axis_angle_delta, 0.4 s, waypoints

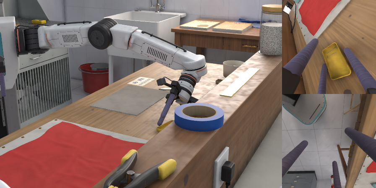R 433 33 104, 0 0 -100, 0 100 0, 116. L 701 646 33, 49 -59 -64, -87 -31 -38, 83. Camera 1926 205 590, -91 25 -33, 27 96 -1

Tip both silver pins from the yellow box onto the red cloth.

right position: 0.0 0.0 0.0
left position: 0.0 0.0 0.0; rotation: 0.43 0.30 0.85 0.7; gripper: 6.9
